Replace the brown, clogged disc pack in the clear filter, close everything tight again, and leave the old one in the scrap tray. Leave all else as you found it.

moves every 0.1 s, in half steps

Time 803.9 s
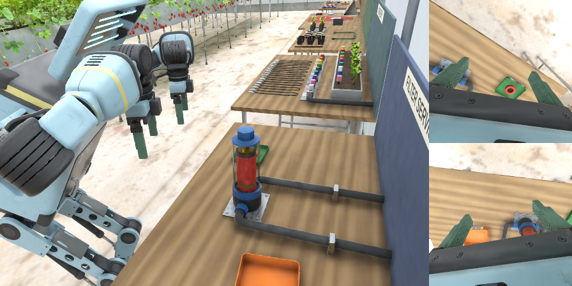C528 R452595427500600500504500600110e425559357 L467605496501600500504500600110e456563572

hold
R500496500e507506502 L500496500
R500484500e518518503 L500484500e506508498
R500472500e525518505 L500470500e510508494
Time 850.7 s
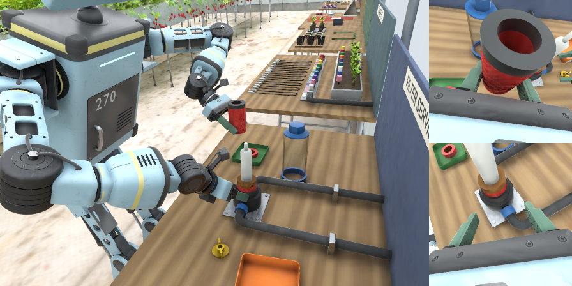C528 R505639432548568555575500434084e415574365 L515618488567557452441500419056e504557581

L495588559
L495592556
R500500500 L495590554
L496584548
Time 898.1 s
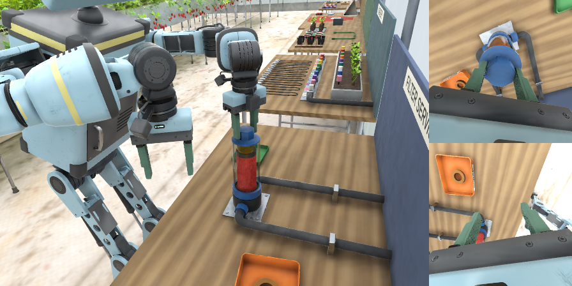C528 R473588383501600500400501495072e400543357 L515600445500600501589499545048e501550521

L499500496497614503500
L498500494497616503500e500500500
L498500494497616503500
L498500494498616504500
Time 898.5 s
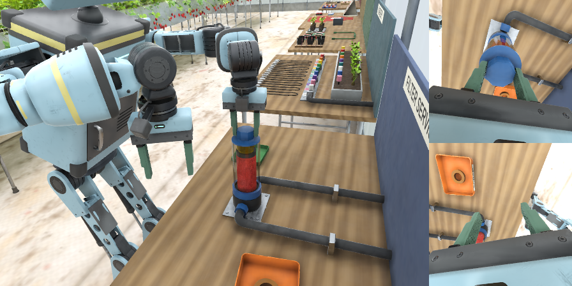C528 R473588383501600500400501495072e400543357 L515600445501600500593499463048e501550521

L496500495498616504500
L496500495500616506500e499500498
L496500495501614504500
L496500495501614504500
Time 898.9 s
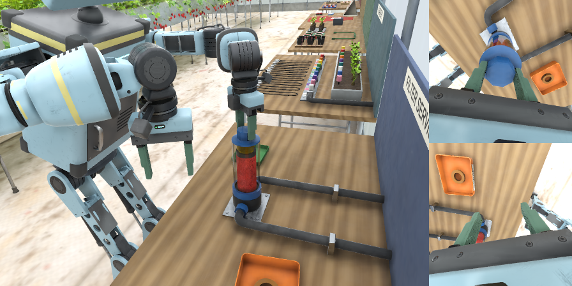C528 R473588383500600500400500495072e400543357 L516600445501600499534499406048e501550521

L495500497501616504500e498500494
L495500497501616502500
L495500497501616502500
L495500497501616502500e498500494
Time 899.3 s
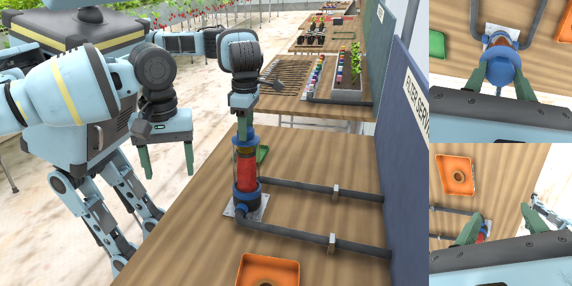C528 R473588383500600500400500495072e400543357 L515600445500600500452500412048e501551521

L496500498501592502500
L496500498500550500500
hold
hold
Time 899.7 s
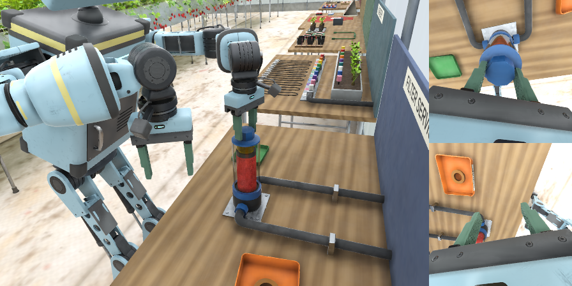C528 R473588383501600500400501495072e400543357 L515600445501600500428501430048e501551521

hold
L497500497498504501524
hold
hold
hold
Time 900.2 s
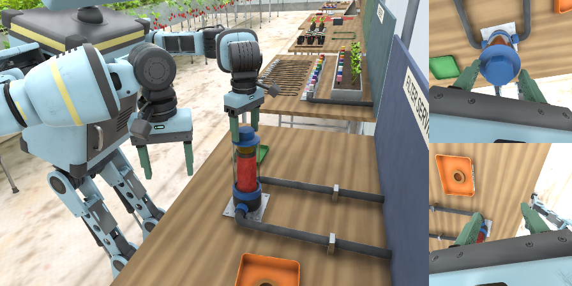C528 R473588383501600500400501495072e400543357 L515600444500600500427500431072e501551521

hold
hold
L500494500
L500480500
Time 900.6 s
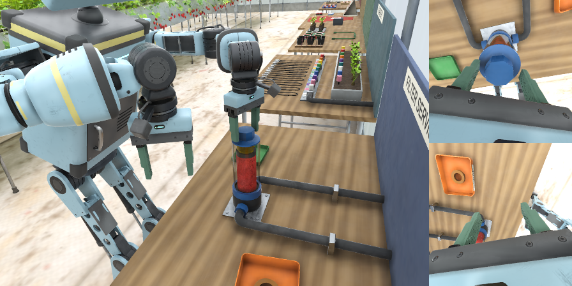C528 R473588383501600500400501495072e400543357 L515600444500600500427500432072e501551521

L501460502
L501440507
L503436519
L505446537e511468535
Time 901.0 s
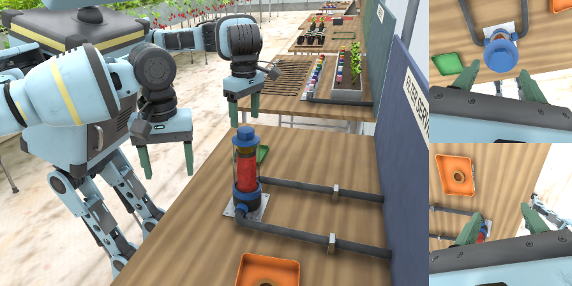C528 R473588383501600500400501495072e400543357 L515589446500600500427500432072e501545522

L509464560e519476557
L512478582
L513486593
L513492596501500502500
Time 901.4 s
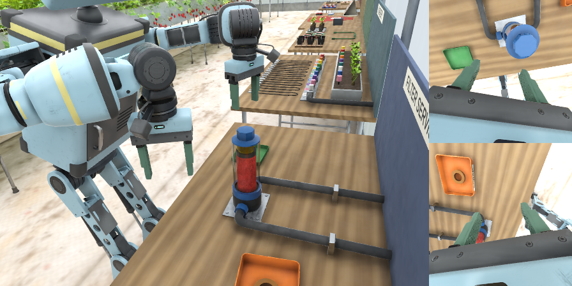C528 R473588383501600500400501495072e400543358 L517583462500600499427500432072e506542538

L513490593
L511490590e507496586
L508490574
L507494552
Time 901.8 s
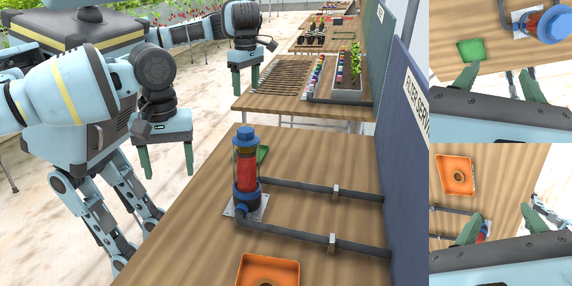C528 R473588383501600500400501495072e400543357 L520581481500600500427500432072e507542557

L505498527
hold
L501500502
L500500500
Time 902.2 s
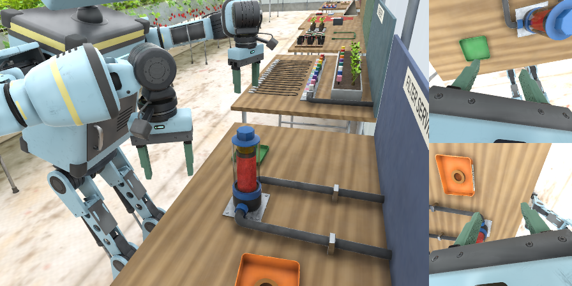C528 R473588383501600500400501495072e400543357 L520581485500600500427500432072e507543560

hold
hold
hold
hold
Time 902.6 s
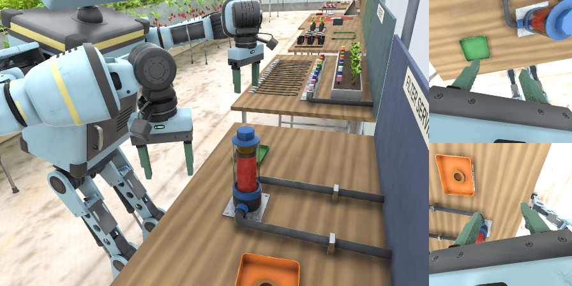C528 R473588383501600500400501495072e400543358 L520581485500600500427500432072e507543560

hold
hold
hold
hold
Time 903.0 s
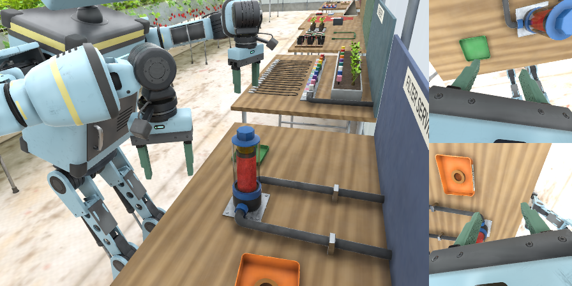C528 R473588383501600500400501495072e400543358 L520581485500600500427500432072e507543560

done
